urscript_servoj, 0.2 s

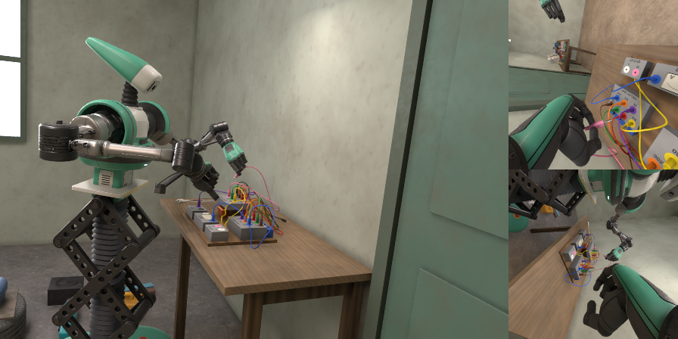R joints -37 87 39 97 -32 73 43, 437 -347 260, 61 40 -68, -46 88 11, 10, tips 17 30 106, 17 65 108, 6 43 74, -10 40 66, -21 39 60. L joints 42 54 -32 131 59 -75 -31, 455 150 243, 52 23 -82, -26 96 10, 0, tips 18 -36 106, 19 -56 108, 6 -45 63, -10 -43 56, -22 -42 51. Torso joints 311. Base. Camera 629 -1524 545, -7 98 -16, 99 9 9
servoj([-0.6404, 1.5105, 0.6809, 1.6977, -0.5655, 1.2697, 0.7502]) # right
rq_move(229) # right
set_thumb([0.017, 0.030, 0.106]) # right
set_index([0.017, 0.065, 0.108]) # right
set_middle([0.006, 0.043, 0.074]) # right
set_ring([-0.010, 0.040, 0.066]) # right
set_little([-0.021, 0.039, 0.060]) # right
servoj([0.7333, 0.9475, -0.5641, 2.2906, 1.0223, -1.3167, -0.5373]) # left
rq_move(255) # left
set_thumb([0.018, -0.036, 0.106]) # left
set_index([0.019, -0.056, 0.108]) # left
set_middle([0.006, -0.045, 0.063]) # left
set_ring([-0.010, -0.043, 0.056]) # left
set_little([-0.022, -0.042, 0.051]) # left
set_torso([0.311])
set_base([0.000, 0.000, 0.0000])

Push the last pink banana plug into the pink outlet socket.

servoj([-0.6395, 1.5072, 0.6823, 1.6992, -0.5667, 1.2715, 0.7509]) # right
rq_move(228) # right
set_thumb([0.017, 0.029, 0.106]) # right
set_index([0.017, 0.065, 0.107]) # right
set_middle([0.006, 0.044, 0.074]) # right
set_ring([-0.010, 0.041, 0.065]) # right
set_little([-0.021, 0.039, 0.059]) # right
servoj([0.8339, 0.6971, -0.7981, 2.2748, 0.5249, -1.4886, -0.2199]) # left
set_thumb([0.021, -0.059, 0.090]) # left
set_index([0.023, -0.034, 0.091]) # left
set_middle([0.007, -0.045, 0.063]) # left
set_little([-0.022, -0.041, 0.051]) # left
set_base([0.000, 0.000, -0.0001])
